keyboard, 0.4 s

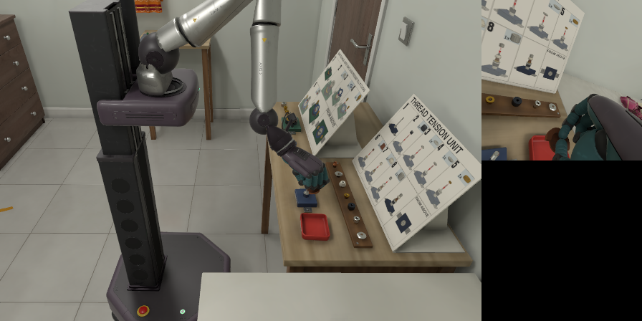R 206 636 787, 20 98 -8, 81 -21 -55, 0, tips 17 37 106, 19 53 108, 7 45 65, -10 43 58, -21 41 52. Base. Camera 1563, 1 57 82, 100 -1 0

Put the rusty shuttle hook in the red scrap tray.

> d5 f51 s30 i4 e2 j7
